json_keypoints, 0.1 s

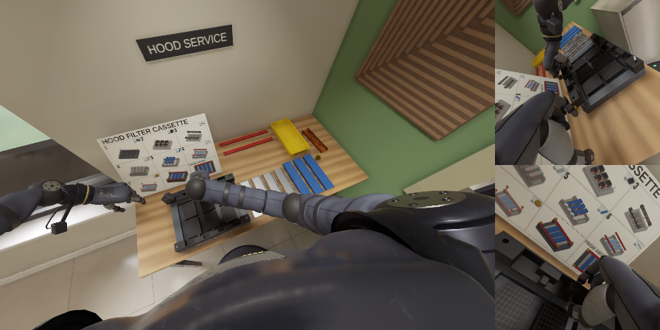R 462 81 76, -1 -1 -100, 100 6 -1, 13, tips 16 28 124, 16 67 125, 7 45 63, -10 43 56, -22 42 51. L 439 329 137, 0 0 -100, -7 100 0, 40, tips 15 -9 124, 15 -84 126, 6 -44 74, -10 -40 66, -21 -39 60. Base. Head -18 58. Camera 116 -21 747, 50 -16 -85, -31 -95 0
{"right": {"points": [463.2, 82.2, 196.1, 445.0, 79.5, 76.4, 478.2, 81.6, 75.9], "thumb": [15.9, 28.0, 124.0], "index": [15.9, 67.2, 124.9], "middle": [6.7, 45.2, 62.9], "ring": [-10.3, 43.2, 55.9], "little": [-22.1, 42.1, 50.7]}, "left": {"points": [438.4, 329.5, 257.1, 436.3, 359.2, 137.0, 440.8, 299.7, 137.1], "thumb": [15.1, -9.2, 124.3], "index": [14.8, -84.0, 125.7], "middle": [6.2, -43.7, 73.8], "ring": [-9.6, -40.0, 66.2], "little": [-21.0, -39.0, 59.6]}, "base": [0.0, 0.0, 0.000], "head": [-0.315, 1.013]}

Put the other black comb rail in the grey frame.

{"right": {"points": [463.3, 82.4, 196.0, 451.7, 80.1, 76.2, 471.7, 81.4, 75.9], "thumb": [17.4, 38.5, 121.4], "index": [17.0, 56.9, 122.3], "middle": [6.7, 44.5, 62.8], "ring": [-10.7, 42.7, 55.6], "little": [-21.5, 41.6, 51.1]}, "left": {"points": [438.1, 329.1, 257.2, 436.1, 358.7, 137.2, 440.5, 299.4, 137.2], "thumb": [15.0, -8.9, 124.3], "index": [14.8, -84.2, 125.7], "middle": [6.3, -43.5, 73.4], "ring": [-9.7, -40.0, 65.8], "little": [-21.0, -38.6, 60.0]}, "head": [-0.318, 1.011]}
